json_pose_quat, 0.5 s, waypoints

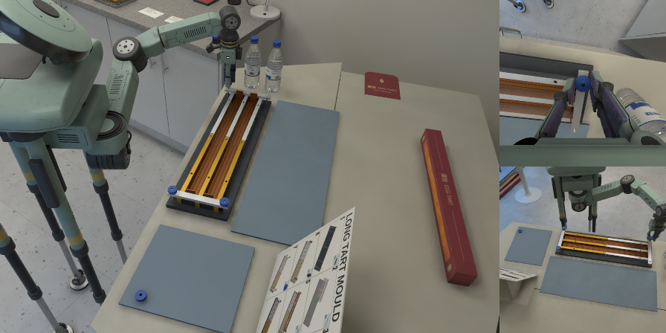R 579 436 91, 0 0 -100, 12 99 0, 26. Base. Camera 598 -910 933, 5 72 -69, 100 -1 5
{"arm": {"position": [0.579, 0.436, 0.091], "rotation": [0.002, 0.060, 0.998, 0.001], "gripper": 0.026}, "base": [0.000, 0.000, 0.000]}

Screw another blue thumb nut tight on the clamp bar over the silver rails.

{"arm": {"position": [0.579, 0.436, 0.079], "rotation": [0.001, 0.060, 0.998, 0.000], "gripper": 0.000}}
